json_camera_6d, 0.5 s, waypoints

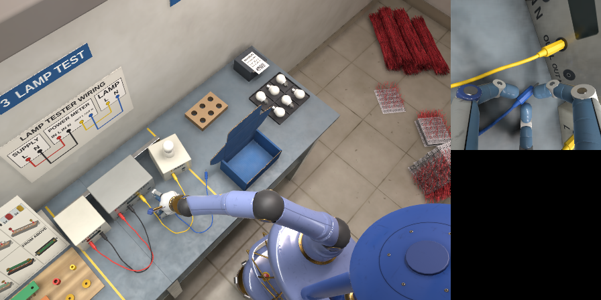R -264 208 1471, -53 5 85, 18 -97 17, 24, tips 0 -20 133, 17 10 132, -17 11 133. Base. Camera 1437, 7 -44 -90
{"arm": {"position": [-0.264, 0.208, 1.471], "rotation": [-0.828, -0.245, -0.504, 0.183, -0.968, 0.169], "gripper": 0.024, "thumb": [0.000, -0.020, 0.133], "index": [0.017, 0.010, 0.132], "middle": [-0.017, 0.011, 0.133]}, "base": [0.000, 0.000, 0.000]}

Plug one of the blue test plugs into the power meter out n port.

{"arm": {"position": [-0.265, 0.209, 1.474], "rotation": [-0.828, -0.243, -0.505, 0.184, -0.969, 0.166], "gripper": 0.000, "thumb": [0.000, -0.010, 0.129], "index": [0.005, 0.003, 0.127], "middle": [-0.005, 0.003, 0.128]}, "base": [0.000, 0.000, -0.001]}
